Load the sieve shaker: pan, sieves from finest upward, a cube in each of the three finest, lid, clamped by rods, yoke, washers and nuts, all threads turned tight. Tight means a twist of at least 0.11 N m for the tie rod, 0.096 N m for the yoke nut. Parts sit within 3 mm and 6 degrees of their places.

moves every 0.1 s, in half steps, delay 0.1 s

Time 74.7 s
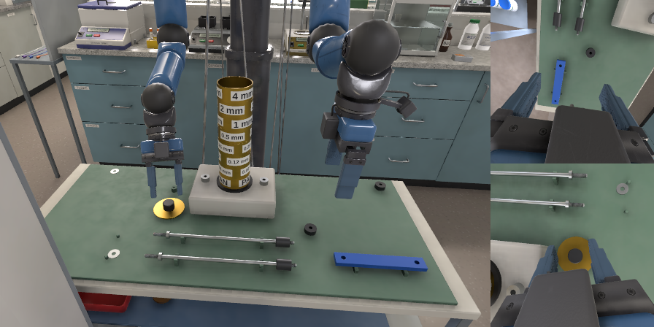C534 R457621395511582444402500480050e446555506 L546586366499600500507500600094e551543444

hold
hold
hold
hold
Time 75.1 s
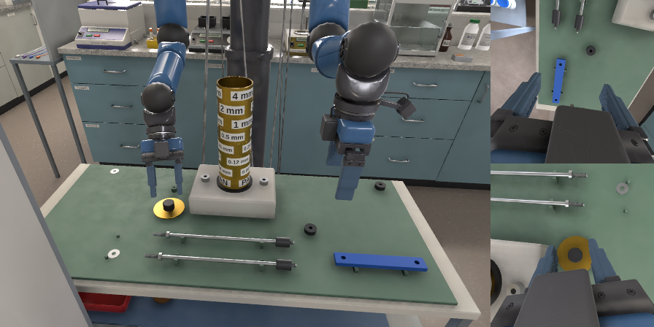C534 R457621395511582444402500480050e446555506 L546586366500600500507500600094e551543445

R499514499
R499528499
R500532500
R501532501
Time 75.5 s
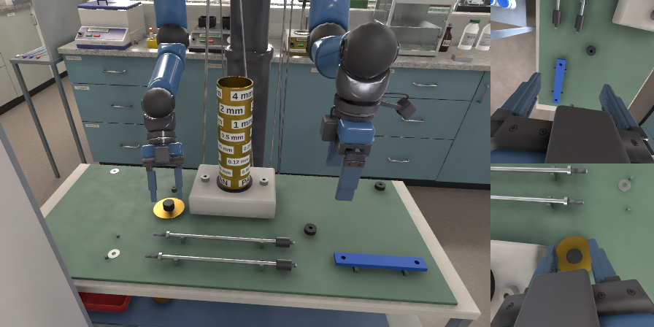C534 R457626395511582444402500480050e446556504 L546586366500600500507500600094e551544445

R500524500
R500516500500500500460
R500508500500500500460
R500502500500500500460
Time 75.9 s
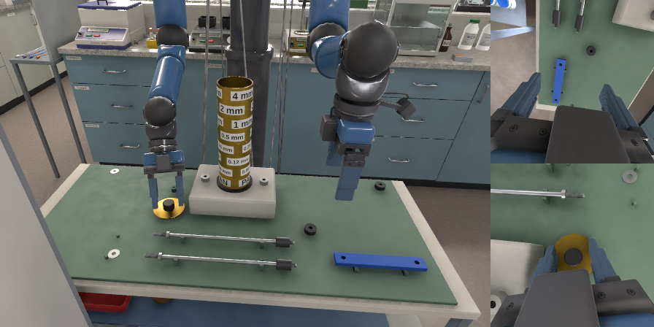C534 R457630395511582444402500480050e446556503 L546586366500600500507500600094e551544445

hold
R499498501500500500460
R500498500500500500468
hold
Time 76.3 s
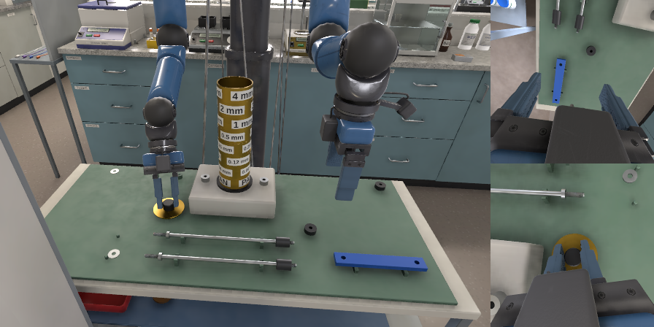C534 R457630395511582444402500480027e446556503 L546586366500600500507500600094e551544445

hold
R500496503
R497474503500498500500
R497444503499498501500
R496410504500496503500
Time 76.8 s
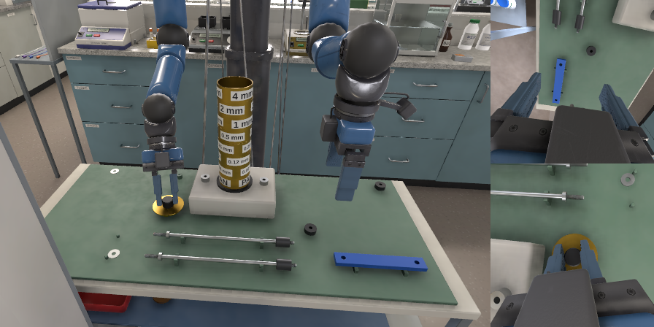C534 R456624395511582444402499479027e446556505 L546586366500600500507500600094e551544445

R497386508500494503500
R506376509500494500500
R514374509500494497500
R520374506500496494500
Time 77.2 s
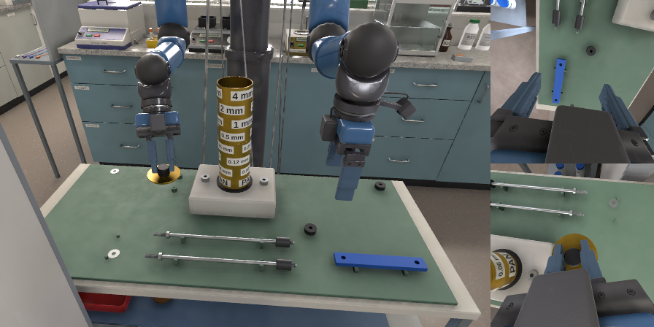C534 R457598397514582445403499475027e446555509 L546586366500600500507500600094e551544445

R524374504501496493500
R530374504501496493500
R534376506500496492500
R541378507500496492500
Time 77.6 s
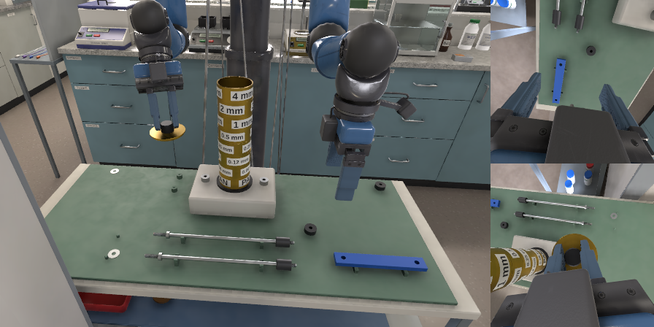C534 R463571398519581445404504473027e446556503 L546586366500600500507500600094e551544445

R549382510501494493500
R566394516501490496500
R585414523500488500500
R604446529499484504500
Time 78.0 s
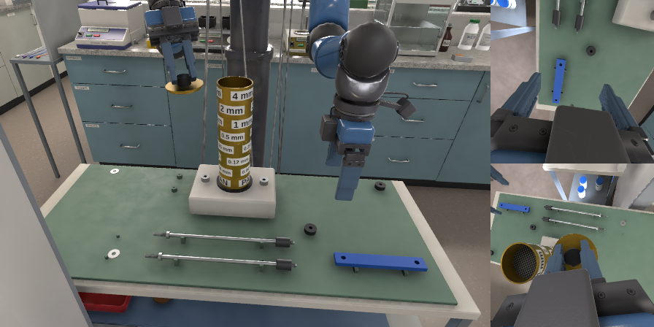C534 R477548402525581447406507467027e449555490 L546586366500600500507500600094e551544445

R611476533499482507500
R593496529499484510500
R568504520499488507500
R535504510500492503500
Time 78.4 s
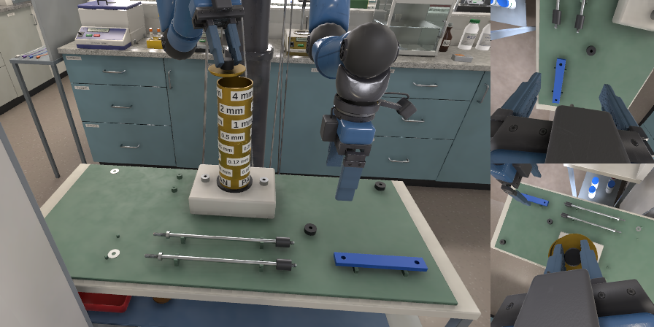C534 R497546407525582449410500456027e455554487 L546586366500600500507500600094e551544445

R508502503
hold
hold
hold
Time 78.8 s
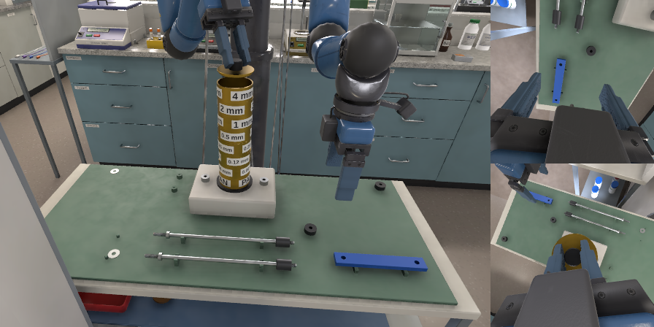C534 R498546408526582449411500455027e455554487 L546586366500600500507500600094e551544445

hold
R501498501
R501498501
hold
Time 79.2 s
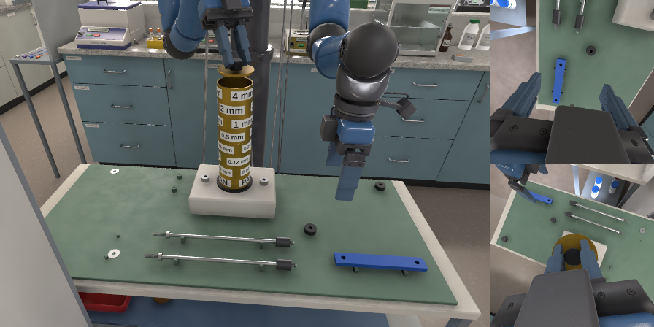C534 R498546408526582449411500455027e455554487 L546586366500600500507500600094e551544445

hold
R499516501
R497532503497500500500
R497532503
R499520501
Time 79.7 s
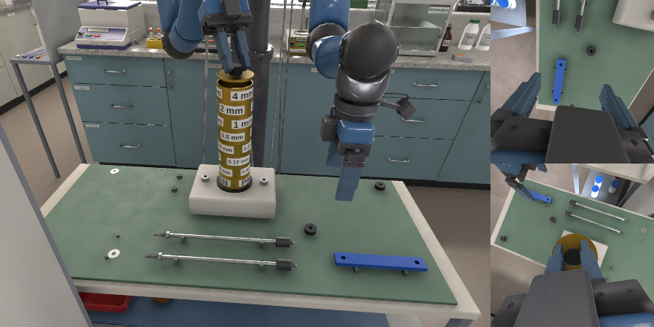C534 R498551408526582449411500455027e453555492 L546586366500600500507500600094e551544445

R500510500
R500504500500500500523
hold
hold
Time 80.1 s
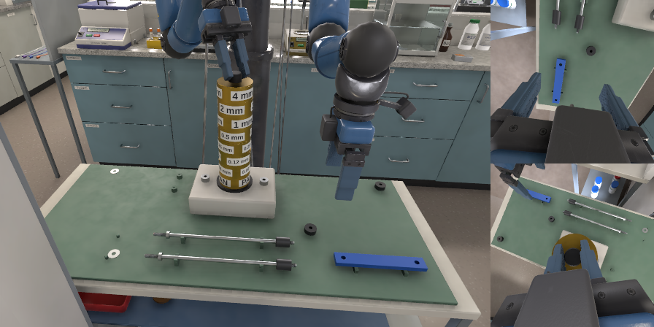C534 R498553408526582448411500455027e452555493 L546586366500600500507500600094e551543445

hold
hold
hold
R500496500
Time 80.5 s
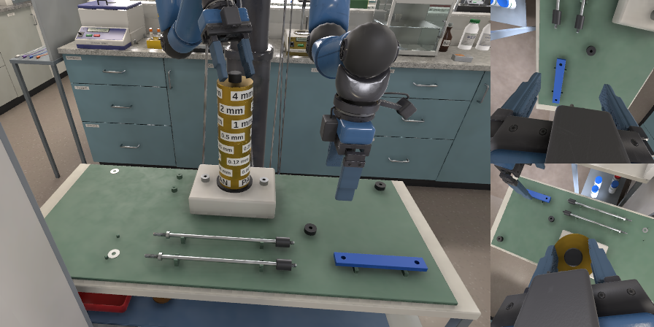C534 R498553408526582448411500455050e452555493 L546586366500600500507500600094e551544445

R500476500
R497458500503504497500
R486460494513520479500
R470474487526536458476
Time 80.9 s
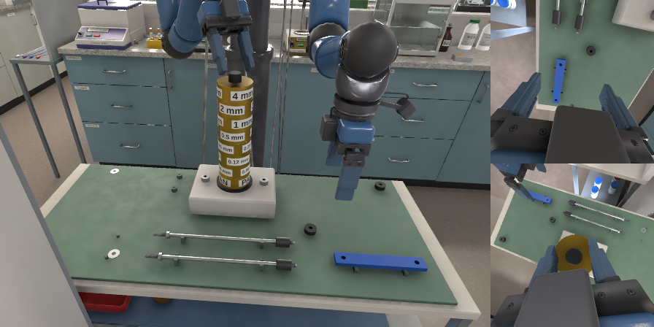C534 R497547408527582449409503458050e454554488 L546586366500600500507500600094e551544445

R453496481540550444500
R441518477549560438500
R432538474554564438500
R429552477561564442500
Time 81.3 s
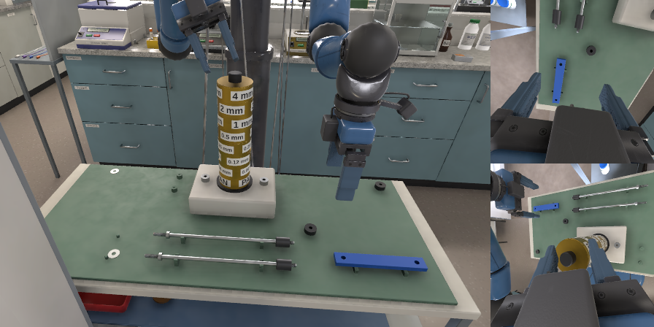C534 R487548403544581461413549504040e449554485 L546586366500600500507500600094e551544445

R427566480565562447500
R427574480568560452500
R428580481572558457500
R428582481577556461500
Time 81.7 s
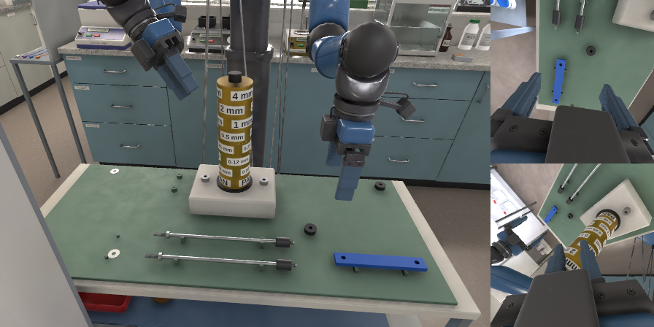C534 R470563399561576477453558566026e443553483 L546586366500600500507500600094e551544445

R425580481579554467500
R428576481575550471500
R444560485562540478500
R462542493545526486500
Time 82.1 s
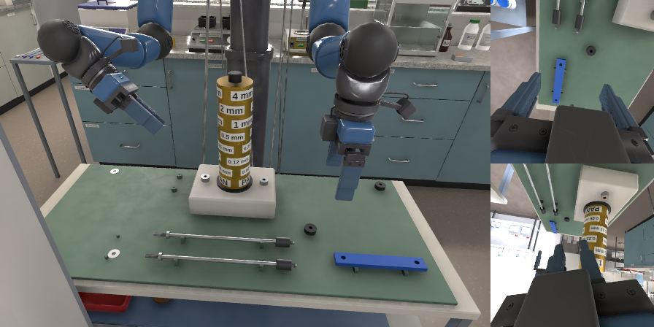C534 R455580395574567492497515599026e436550474 L546586366500600500507500600094e551544445

R480520497523512495500
R497506500506504500500
R501500501
hold
